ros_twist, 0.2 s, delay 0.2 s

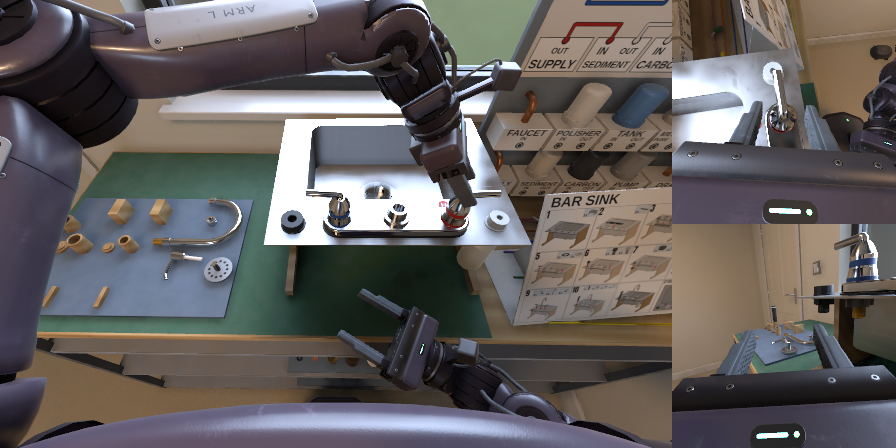R 289 -34 184, 46 86 19, 88 -47 0, 66. L 448 -208 319, -14 -58 -80, -97 23 0, 48. Base. Head 0 53. Camera 128 -2 647, 60 0 -80, 0 -100 0

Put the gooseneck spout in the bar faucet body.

right_twist: {linear: {x: 0.000, y: 0.000, z: 0.000}, angular: {x: 0.00, y: 0.00, z: 0.00}}
right_gripper: {position: 0.066}
left_twist: {linear: {x: 0.005, y: 0.067, z: 0.008}, angular: {x: 0.05, y: -0.04, z: -0.30}}
left_gripper: {position: 0.035}
cmd_vel: {linear: {x: 0.000, y: 0.000}, angular: {z: 0.00}}
head: {pan: 0.00, tilt: 0.00}
